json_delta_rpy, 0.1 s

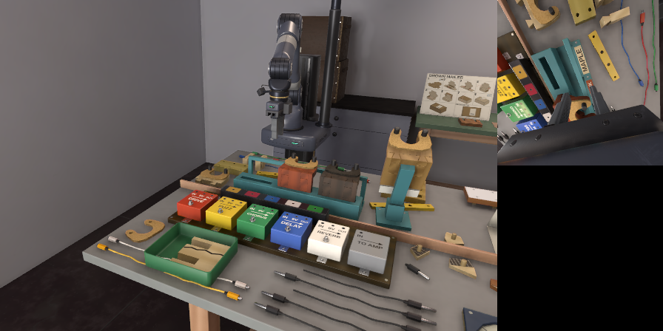R 556 156 219, -1 0 -100, -100 1 1, 38. Base. Camera 1636 610 578, -82 -43 -38, -47 88 1

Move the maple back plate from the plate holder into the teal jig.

{"base": {"forward": -0.1, "left": 4.7, "turn_left": 0.0}}
